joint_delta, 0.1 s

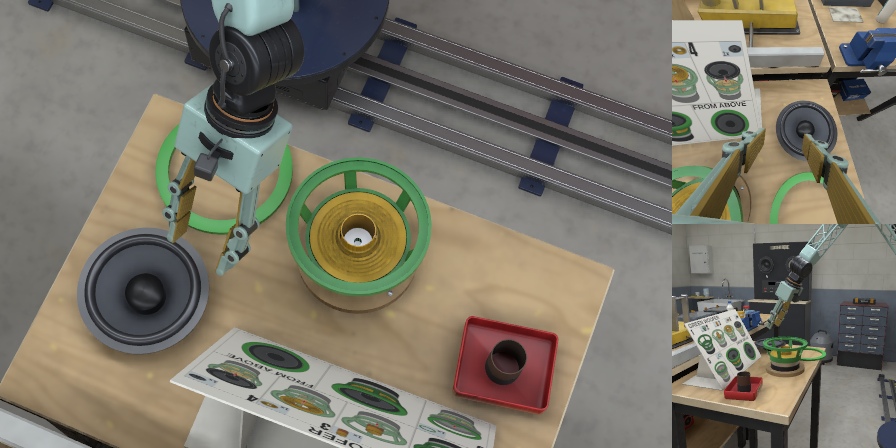R joints -26 37 104 -46 24 -101, 866 303 190, 46 -10 -88, -21 -98 0, 73. Torso joints 147. Camera 1277 687 1661, -32 -14 -94, -39 92 0

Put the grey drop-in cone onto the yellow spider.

R533513498459476517500
